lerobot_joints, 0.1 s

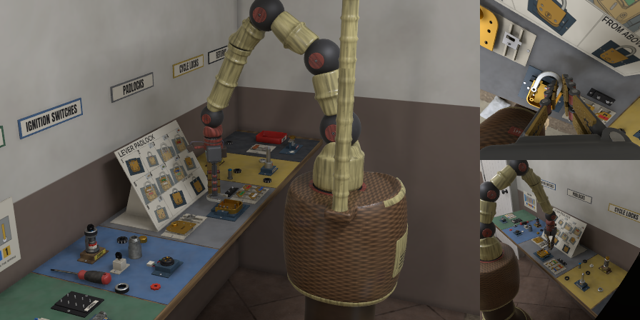R joints 4 17 29 109 0 25 144, 497 -35 67, -1 0 -100, 53 -85 0, 11. Torso joints 256. Base. Camera -412 1736 892, 39 -86 -34, -91 -41 0
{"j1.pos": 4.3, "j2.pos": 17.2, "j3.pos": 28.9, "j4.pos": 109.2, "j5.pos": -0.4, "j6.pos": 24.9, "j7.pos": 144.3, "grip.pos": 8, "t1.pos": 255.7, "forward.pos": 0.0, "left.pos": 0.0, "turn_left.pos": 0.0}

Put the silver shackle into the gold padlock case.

{"j1.pos": 4.5, "j2.pos": 17.4, "j3.pos": 29.1, "j4.pos": 109.2, "j5.pos": -0.4, "j6.pos": 24.6, "j7.pos": 143.9, "grip.pos": 5, "t1.pos": 255.8, "forward.pos": 0.0, "left.pos": 0.0, "turn_left.pos": 0.0}
